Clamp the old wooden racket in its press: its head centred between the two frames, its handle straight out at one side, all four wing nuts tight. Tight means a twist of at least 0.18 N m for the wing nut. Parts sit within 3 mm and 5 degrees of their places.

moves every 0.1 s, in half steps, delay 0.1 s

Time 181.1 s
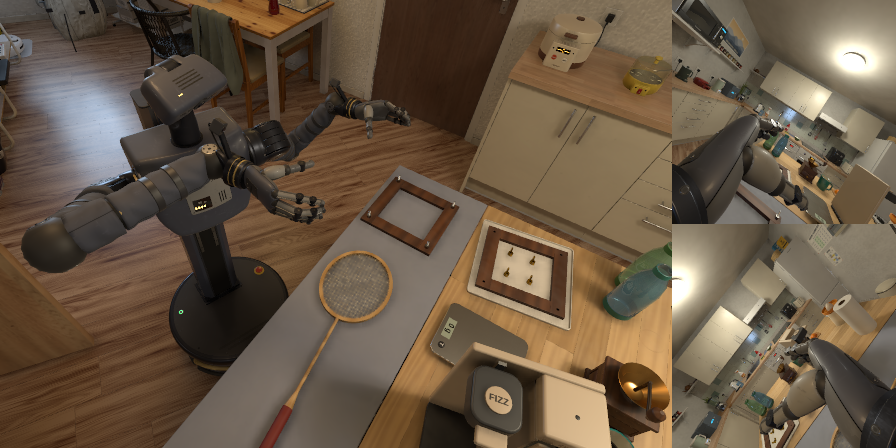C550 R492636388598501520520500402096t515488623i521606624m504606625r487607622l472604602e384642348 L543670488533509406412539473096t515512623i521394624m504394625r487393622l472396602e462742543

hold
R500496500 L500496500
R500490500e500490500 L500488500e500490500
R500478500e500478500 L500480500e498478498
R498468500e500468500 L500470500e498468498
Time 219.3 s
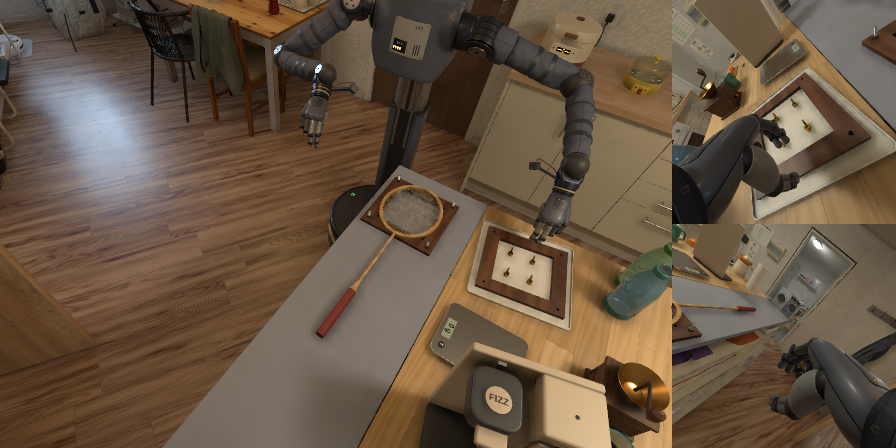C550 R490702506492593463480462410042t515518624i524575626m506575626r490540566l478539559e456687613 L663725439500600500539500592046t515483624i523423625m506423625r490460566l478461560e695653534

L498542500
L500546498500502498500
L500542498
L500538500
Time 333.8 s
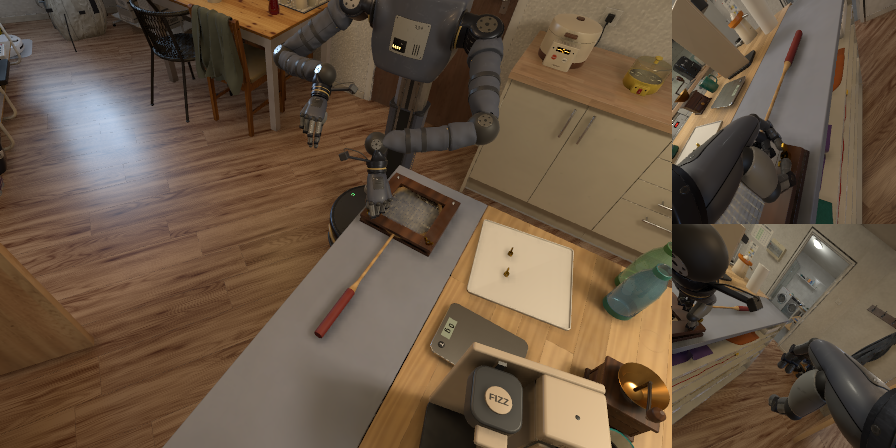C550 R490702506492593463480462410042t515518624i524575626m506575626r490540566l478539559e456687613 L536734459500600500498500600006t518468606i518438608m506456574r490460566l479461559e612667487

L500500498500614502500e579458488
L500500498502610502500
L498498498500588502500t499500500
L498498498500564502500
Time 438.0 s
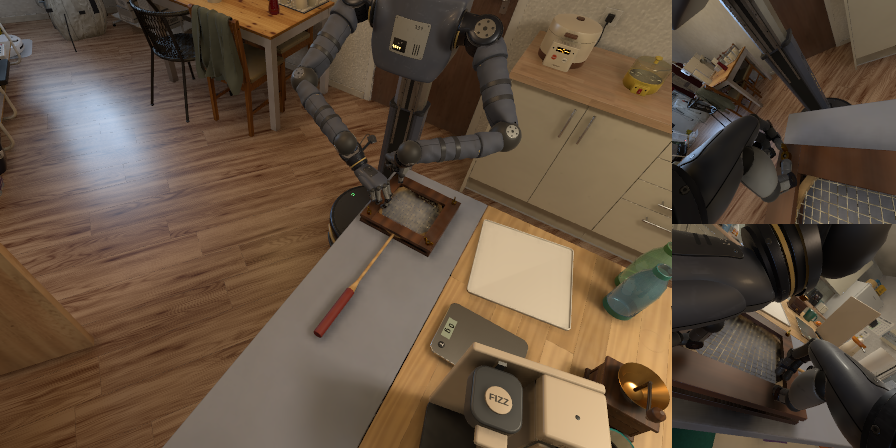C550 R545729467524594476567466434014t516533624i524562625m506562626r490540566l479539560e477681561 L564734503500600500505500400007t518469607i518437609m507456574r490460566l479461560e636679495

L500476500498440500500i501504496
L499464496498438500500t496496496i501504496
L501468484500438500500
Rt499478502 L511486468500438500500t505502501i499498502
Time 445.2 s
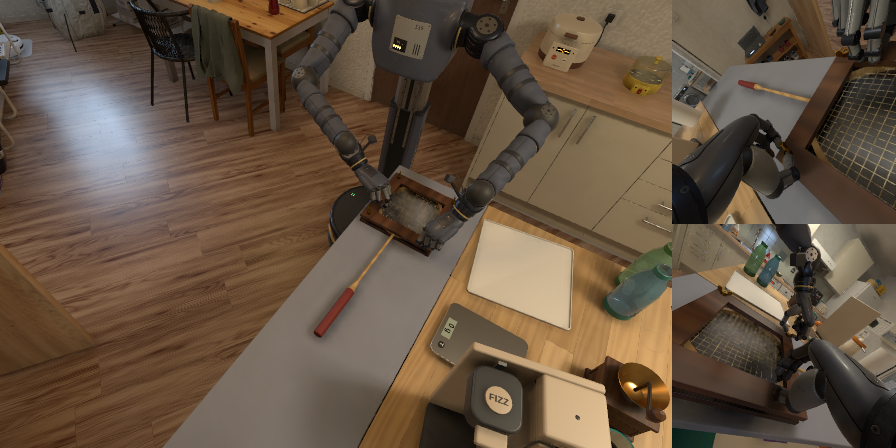C550 R545730467524594476567466434014t515532623i524562625m506562626r490540566l479539560e477681561 L580734429501600499591500541003t525465605i518437608m507456568r491460560l479460554e654661492

L494504501502554500500t493497498i501508496m500500497l500499498
Rt500480503 L494504503502540500500t493498499i501507497m500500497
L494504503502522500500t493498499i501506497m500499498r499499499l500499499
Lt493499500i501505498m500499500r499498500
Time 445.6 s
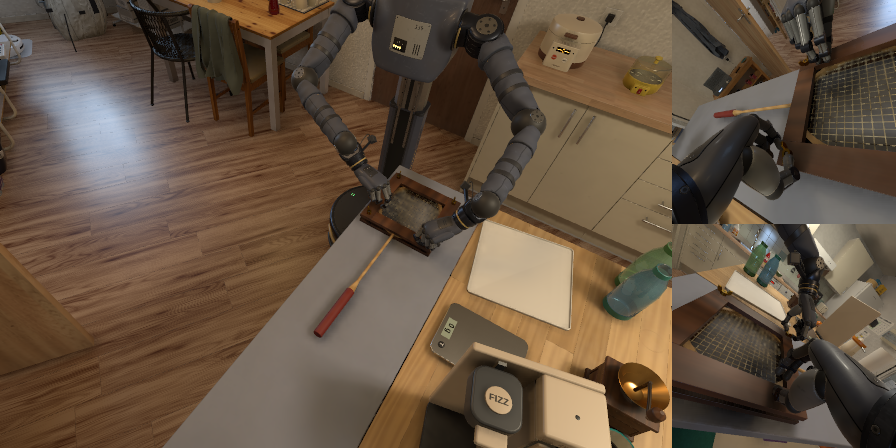C550 R545730467524594476567466434014t516533623i524562625m506562626r490540566l479539560e477681561 L580734429500600499600500504004t525465606i518437608m507456564r491459557l479459552e645664490

Li501504498m500500502l500500501
Lt493500500m500501503r500500502l500501502
L496504503502500500500i501503499m500501503
Rt499480504 L497502505502486502500t495501500i500502499m500500504r500500503
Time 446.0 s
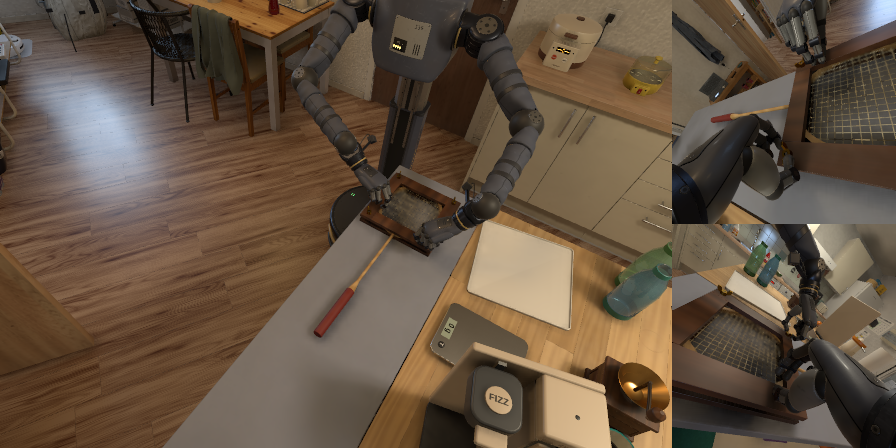C550 R545730467524594476567466434014t516533623i524562625m506562626r490540566l479539560e477681561 L580734429500600499600500501004t524466606i518437609m507456565r490458558l478459553e644664490

L497500505504468501500t495502500i500501499m500500506r500500504l500500503
L497494505504454499500t495503500i500500499m499500506r500501503l501501503
Rt498480502 L497486505502444500500t495502500m499500505r500500502e544470507
L497474505500440502500m500500502r500500502l500500502
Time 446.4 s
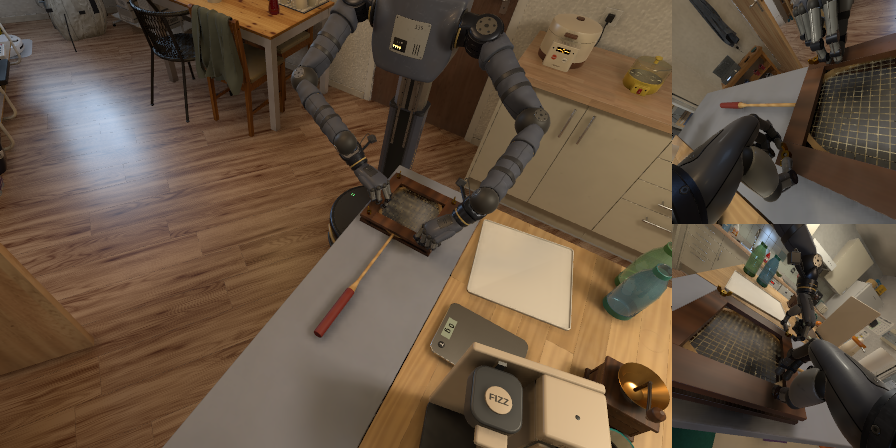C550 R545729467524594476567466434014t516533625i524562625m506562626r490540566l479539560e477681561 L580733430500600501597500523007t520468606i517436609m506456572r490459562l478460556e650663492

L501468506500442502500m500500501r500500502l500500502
L511476518502446502500i500502498m500500501r500500502e542480517
Rt498479502 L522488535502448500500i500501499r500500502l500500502e548504532
L532496545502444500500t501500500e549514538
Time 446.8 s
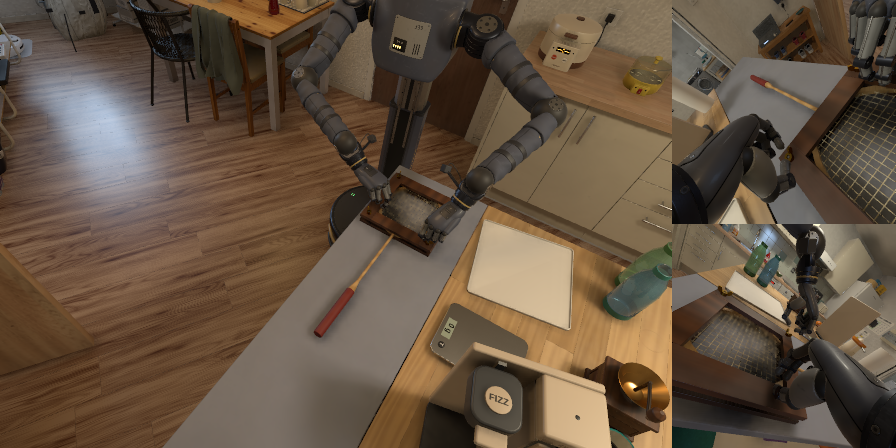C550 R545729468524594476567466434013t515534625i524562625m506562626r490540566l479539560e477681561 L581727433499600501578500562007t517469606i518437608m506457574r490459564l478461558e660656494

Rt498478501 L537496550500440500500r500501501l501500501
L535496549500444500500
L528496542500450500500
L525500540500452500500
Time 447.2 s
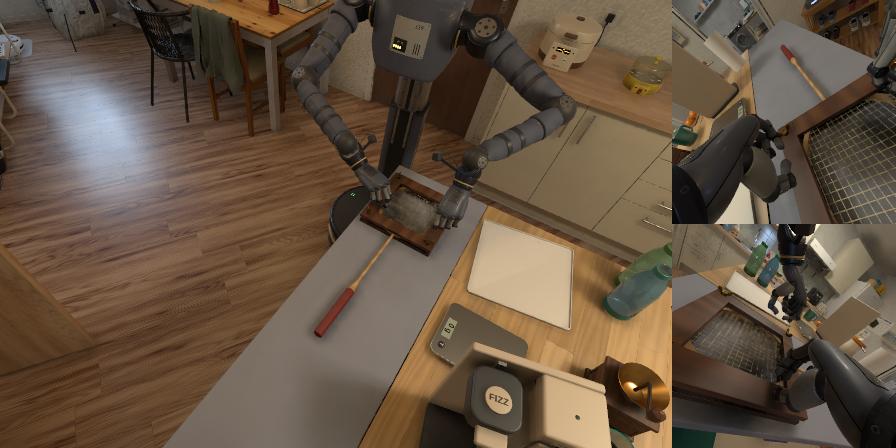C550 R545730467524594476567466434014t515533623i524562625m506562626r490540566l479539560e477681561 L589726445499600500545500589007t518469606i518437607m506457574r490460566l479461559e670657502

Rt499479503 L530504545502450500500
L530504545502450500500
L527504540502454498500
Rt499480503 L527506540502456498500
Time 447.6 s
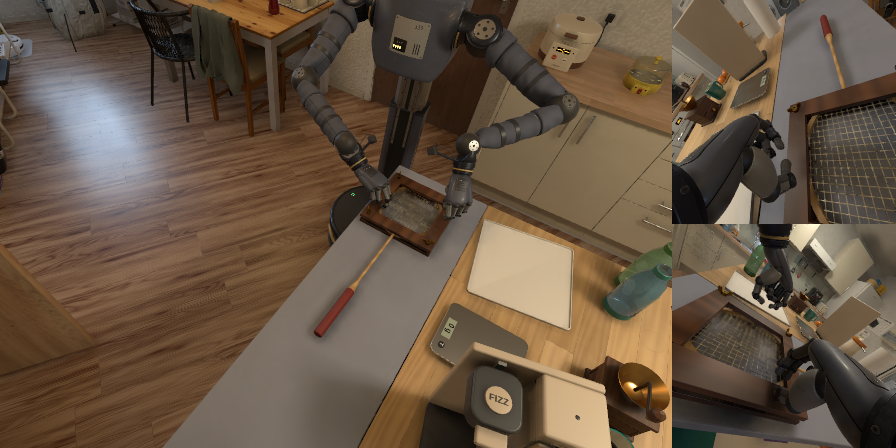C550 R545730467524594476567466434014t515533623i524562625m506562626r490540566l479539560e477681561 L596725455498600500509501600007t518469606i518437607m506457574r490460566l479461559e674658505

L530506545502450500500
L536508553502444500500e496508501
Rt500480503 L536510557502440498500e491512497
L533510549502446498500e491514497
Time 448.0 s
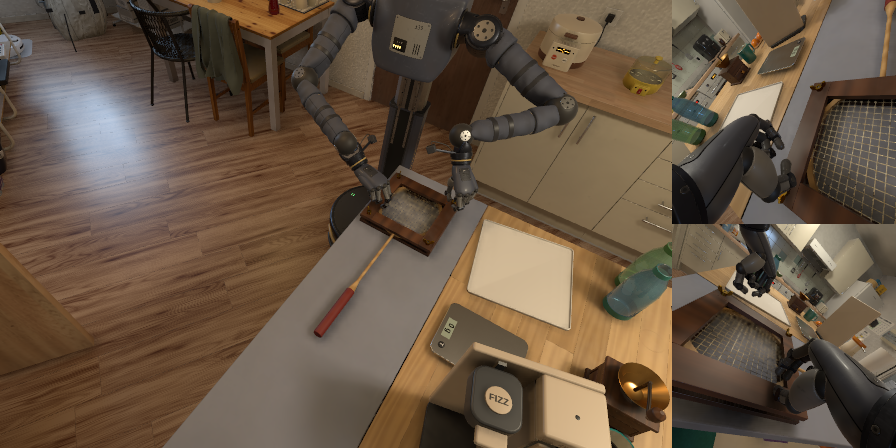C550 R545730467524594476567466434014t515533623i524562625m506562626r490540566l479539560e477681561 L603726466498600499471500596007t518469606i518437607m506457574r490460566l479461559e674660507

L525510540504456499500e494512499
L516506524504472499500
L506504509502488498500
Rt500480504
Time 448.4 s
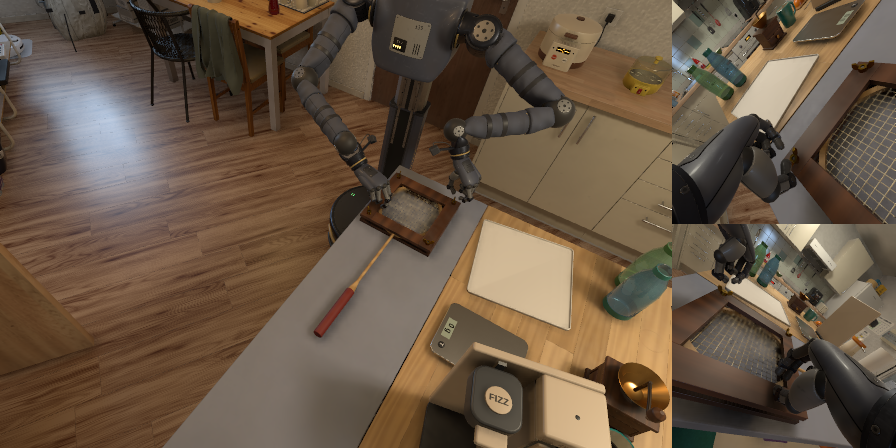C550 R545730467524594476567466434014t515533623i524562625m506562626r490540566l479539560e477681561 L609727475498600499442500581007t518469606i518437607m506457574r490460566l479461559e673662507

hold
hold
hold
L499504496
Rt499480502 L499506492
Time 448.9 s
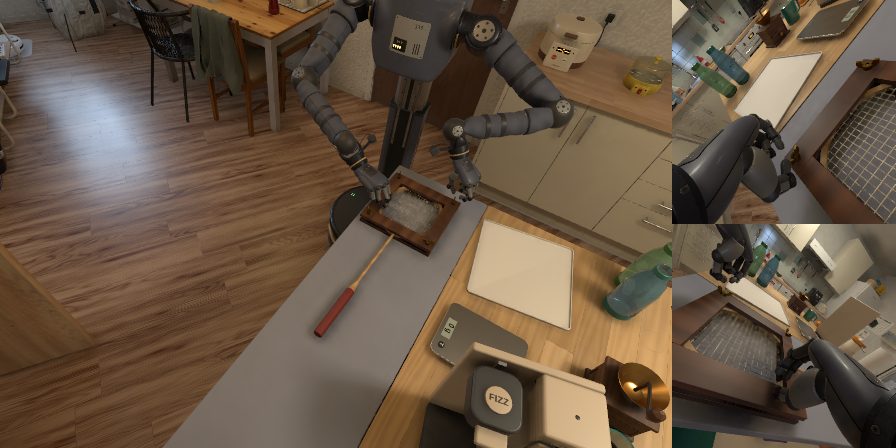C550 R545729467524594476567466434014t515533625i524562625m506562626r490540566l479539560e477681561 L609727476499600499441501581007t518469606i518437607m506457574r490460566l479461559e673663506

hold
hold
Rt499479502
hold
L499502496t500499500
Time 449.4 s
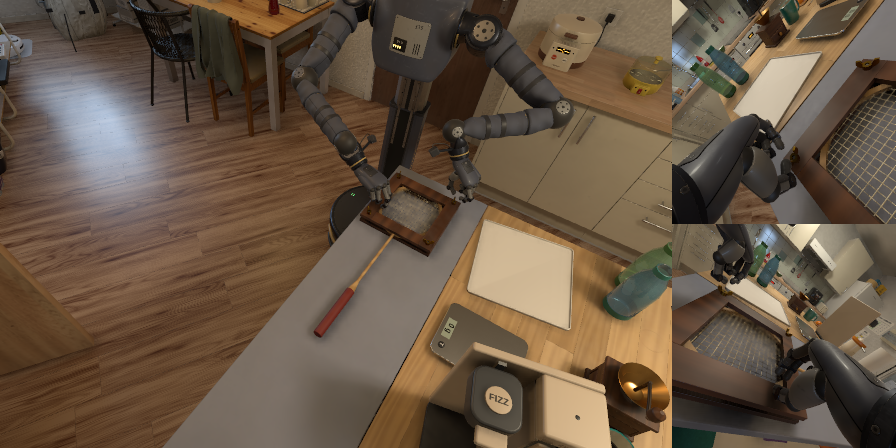C550 R545730467524594476567466434014t515533624i524562625m506562626r490540566l479539560e477681561 L609728475499600499441500581007t518469606i518437607m506457574r490460566l479461559e672663506

L499512494502498500500t500498500i500501500
L497524494t500499500i500500501
L497530494502498500500t500498499i500502499
L497528496502500500500t500494497i501506497m500500497r500500498l500500498
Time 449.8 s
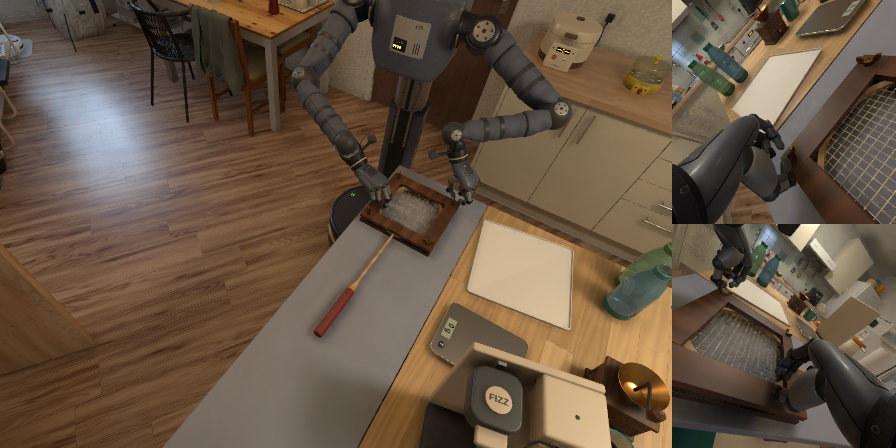C550 R545730467524594476567466434014t515533624i524562625m506562626r490540566l479539560e477681561 L609731475499600500440500580006t518468606i518437608m506457574r490460566l479461559e672664506

L499520496502516500500t500501500i500501500m500500499r500500499l500501500
L499508496500538500500m500500501r500500501
L501504496500564500500t499503502l500500501
L501504496500586500500t499503502
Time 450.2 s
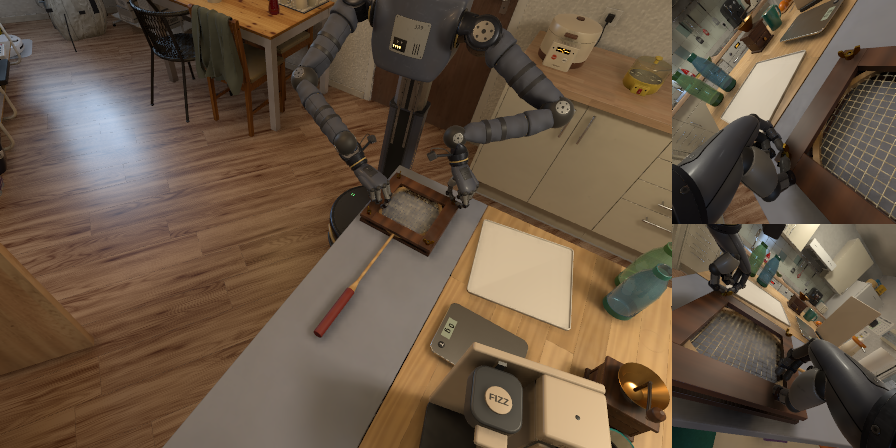C550 R545730467524594476567466434014t515533624i524562625m506562626r490540566l479539560e477681561 L609734475500600500457500590004t518466605i518438607m506457574r490460566l479461559e674663508

L501504496500596500500
L501504496502598500500t499503503
Rt499479503 L502506498502592500500i500501500
L502506498500586500500t498503503
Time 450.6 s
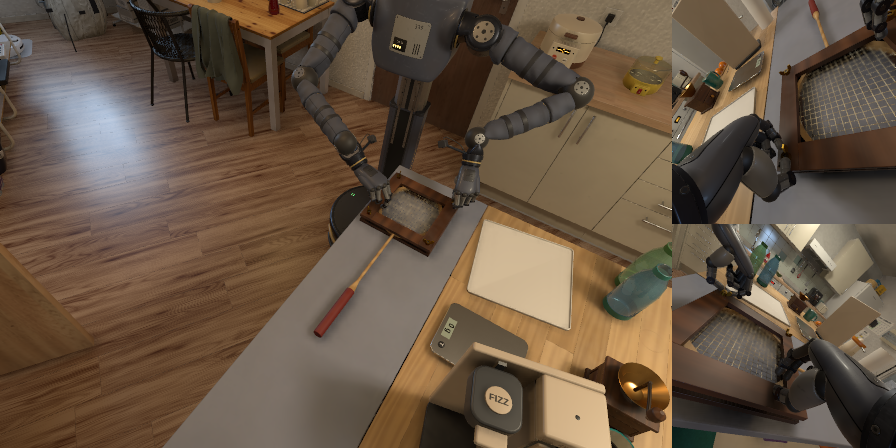C550 R545730468524594476567466434014t515533624i524562625m506562626r490540566l479539560e477681561 L608733474501600501527499596005t518467605i518438608m506457574r490460566l479461560e684650514

L502506498500576502500
L501506496500560502500t498504503
L501506496500548500500
L501506496500544500500
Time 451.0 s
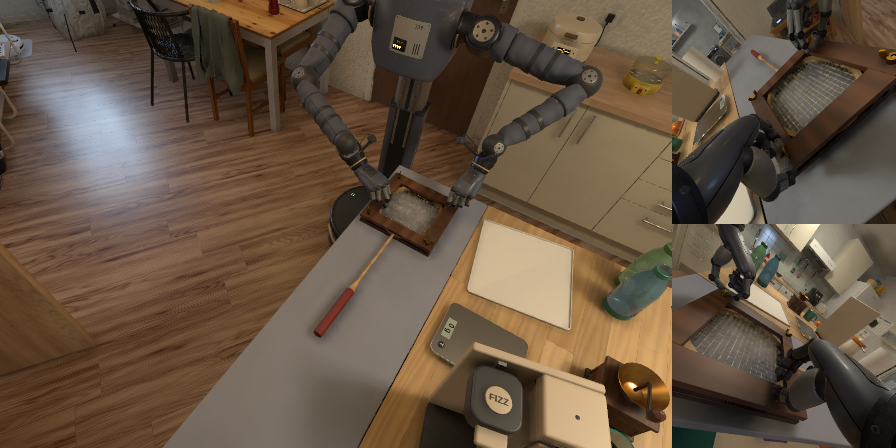C550 R545730468524594476567466434014t515533624i524562625m506562626r490540566l479539560e477681561 L608733474501600500571499570004t518466606i518438608m506457574r490460566l479461560e688643517

Rt499478503 L501506496500542502500t499504502
Rt499478502 L499502494500542502500
L497502496500542500500t499500500i501502499
L497502496500542500500t499499499i500502499
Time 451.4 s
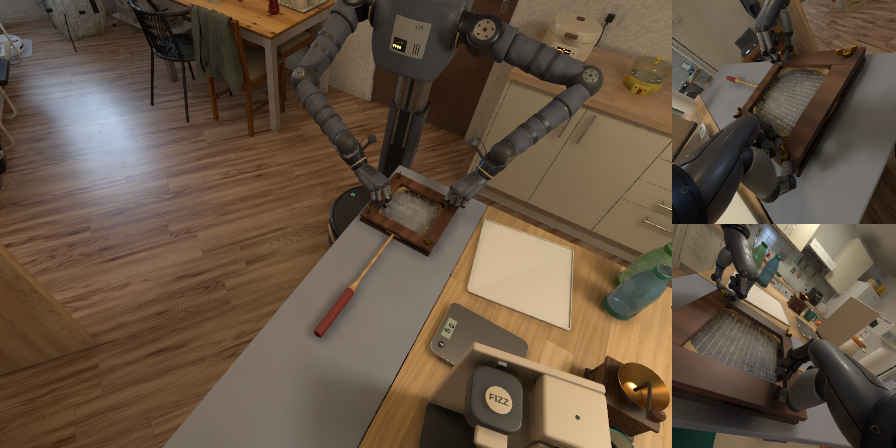C550 R545729467524594476567466434014t515533624i524562625m506562626r490540566l479539560e477681561 L609734474501600500590500544009t517471608i518438608m506457574r490460566l479461560e688642517

L497502496500542500500t499498499
L497502496500544500500t500498499
L497500496500558500500t500497498i500503499
Rt499479503 L496500499500574500500t500494497i501505498m500500498r500500498l500500498e472522468
